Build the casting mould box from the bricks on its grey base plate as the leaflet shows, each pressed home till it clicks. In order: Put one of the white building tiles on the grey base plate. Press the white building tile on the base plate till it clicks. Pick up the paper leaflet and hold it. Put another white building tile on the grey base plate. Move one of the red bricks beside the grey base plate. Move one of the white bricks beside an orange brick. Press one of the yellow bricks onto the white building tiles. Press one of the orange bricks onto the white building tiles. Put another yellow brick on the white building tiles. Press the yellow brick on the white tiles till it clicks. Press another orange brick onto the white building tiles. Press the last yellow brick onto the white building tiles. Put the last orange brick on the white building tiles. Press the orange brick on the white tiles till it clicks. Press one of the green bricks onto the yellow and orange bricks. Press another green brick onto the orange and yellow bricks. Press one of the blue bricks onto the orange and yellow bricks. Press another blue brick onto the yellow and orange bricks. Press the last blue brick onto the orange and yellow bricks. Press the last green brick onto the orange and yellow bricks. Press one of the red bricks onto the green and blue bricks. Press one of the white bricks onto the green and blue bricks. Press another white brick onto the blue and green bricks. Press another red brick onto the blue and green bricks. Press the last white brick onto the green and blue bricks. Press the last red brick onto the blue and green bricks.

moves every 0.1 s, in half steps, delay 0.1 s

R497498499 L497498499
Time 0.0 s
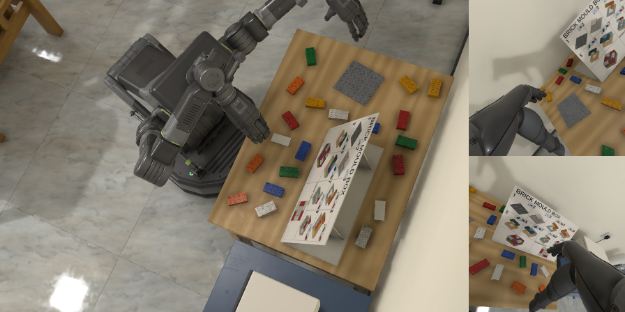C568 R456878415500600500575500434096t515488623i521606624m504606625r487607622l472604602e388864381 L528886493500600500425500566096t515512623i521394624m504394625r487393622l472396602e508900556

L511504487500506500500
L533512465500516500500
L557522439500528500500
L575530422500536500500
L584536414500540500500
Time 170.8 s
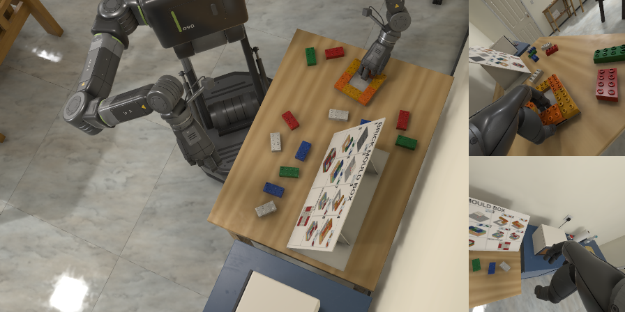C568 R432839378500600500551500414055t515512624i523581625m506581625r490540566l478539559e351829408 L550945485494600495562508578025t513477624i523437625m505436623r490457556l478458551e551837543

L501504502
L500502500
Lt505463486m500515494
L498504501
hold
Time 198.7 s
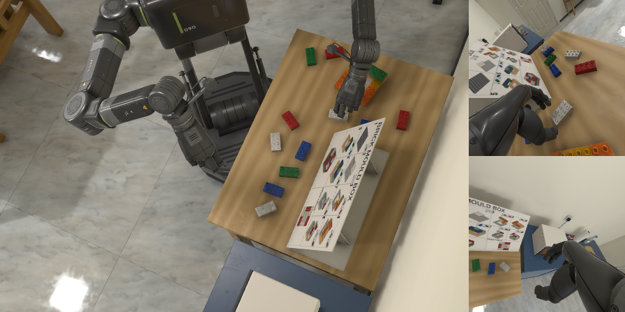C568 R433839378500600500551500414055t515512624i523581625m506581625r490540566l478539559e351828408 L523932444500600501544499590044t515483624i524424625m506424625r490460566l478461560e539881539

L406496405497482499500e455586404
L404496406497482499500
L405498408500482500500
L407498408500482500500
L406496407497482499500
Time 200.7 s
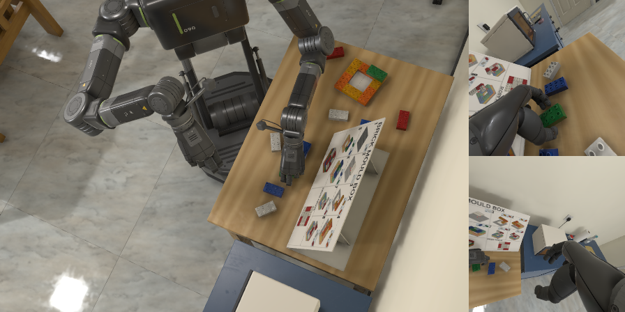C568 R433839378500600500551500414055t515512624i523581625m506581625r490540566l478539559e351828408 L479946398500600500515500599044t515483624i524424625m506424625r490460566l478461559e507909496

hold
Lt500497500i500502500m500502500
Lt500492500i500508500m500508500
Lt500488500i500512500m500511500
L500498500t500489500i500512500m500511500
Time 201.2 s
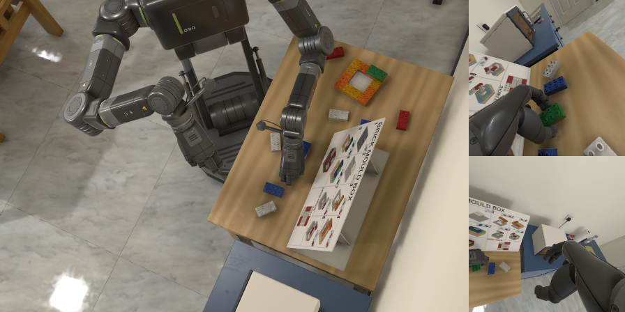C568 R433839377500600500551500414055t515512624i523581625m506581625r490540566l478539559e351828408 L479946398501600500515500599030t515476624i524431625m506431625r490460566l478461559e507909496

Lt500498500i500501500m500500499r500500499
Lt501484495i499505498m500505497r500500498l501500499
Lt503470489i498511496m499511495r500500497l501500497
Lt504466486i498516495m499515494r500500497
Lt504468487i498517494m499516494r500500497l501500497
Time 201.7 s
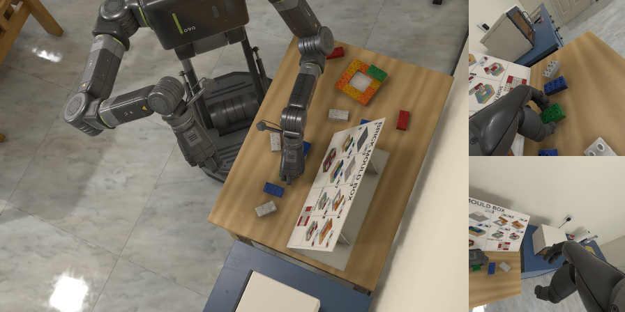C568 R433839377500600500551500414055t515512624i523581625m506581625r490540566l478539559e351828408 L479946398501600500515500599026t515472624i524432625m506431625r490460563l479461557e507909495

Lt504467486i498520493m499519493r500500497
Lr500500497l500500498
Lr500500497l500500498
hold
Lt504466486i497519494r500499497l500499498
L499496503
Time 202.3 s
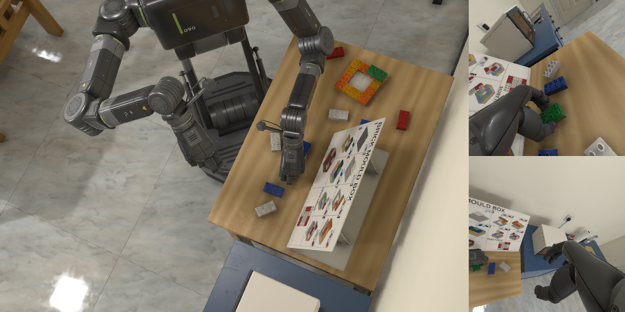C568 R433839377500600500551500414055t515512624i523581625m506581625r490540566l478539559e351828408 L479946398501600500515500599025t515473624i524432625m506432625r490460559l479461553e507909495

L499478503
L502456504m500517493r500499499l500499499
L508430507498502501500
L519420519500504500500
L547438548500512500500t503466486r499499499l500499499
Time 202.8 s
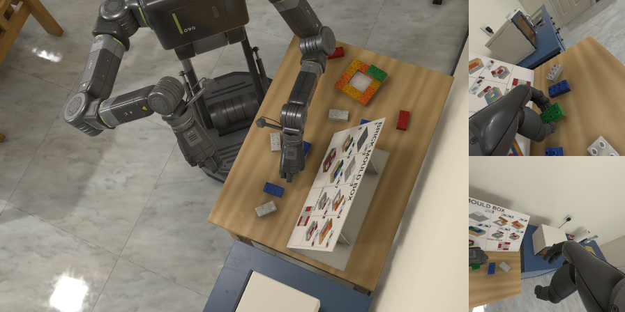C568 R433839377500600500551500414055t515512624i523581625m506581625r490540566l478539559e351828408 L480936399500600499516501599025t516473624i523432625m506433625r490459557l478459551e511907495

L575470576501518502500
L593492592501522502500
L594498595500522500500
L594500595502524499500e572444604
L594498593503522501500e564436602
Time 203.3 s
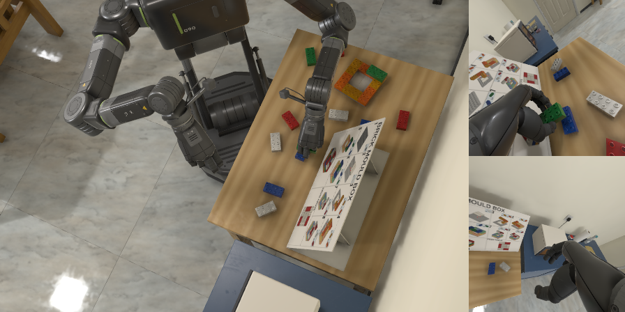C568 R433839378500600500551500414055t515512624i523581625m506581625r490540566l478539559e351828408 L500930419501600499532501595025t515473624i523433625m506433625r490458556l478458551e530897518

L594498593501522502500
L594498593500522500500
L594498593500524500500e541414587
L593498592502524499500e524424577
L593500592502522499500e508444568
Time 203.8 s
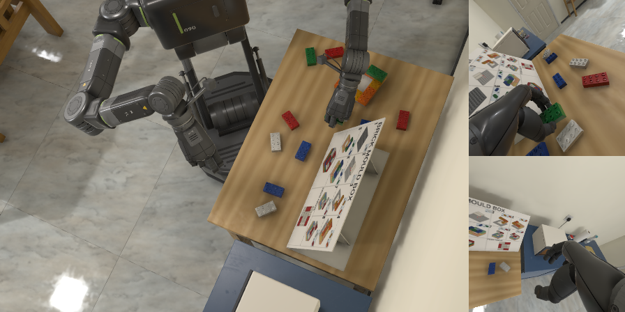C568 R433839378500600500551500414055t515512624i523581625m506581625r490540566l478539559e351828408 L524930443500600499550501586025t515473624i523433625m506433625r490458556l478458551e541876542

L589500589502522499500
L569510572503518501500
L545516549501512502500
L522514525
L507504510502502499500
